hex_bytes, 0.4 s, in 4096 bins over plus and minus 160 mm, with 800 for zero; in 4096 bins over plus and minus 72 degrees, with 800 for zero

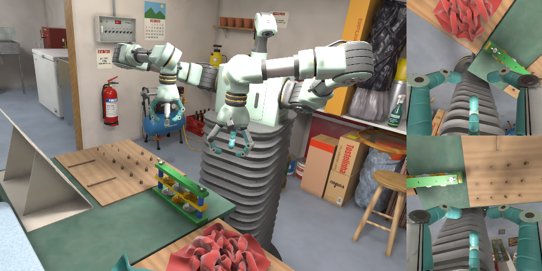R -109 356 1010, 0 100 0, -15 0 99, 50, tips 0 -33 134, 29 16 134, -28 16 133. L 105 355 788, 0 100 0, -95 0 -31, 50, tips 0 33 134, 28 -16 134, -28 -17 134. Base. Camera 1410, 3 36 93, 100 -8 0

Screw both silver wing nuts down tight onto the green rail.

7F581F7F28058017E5A608008008008008008008008008008027FD800800800800A6F800800800800800800800800800800800800
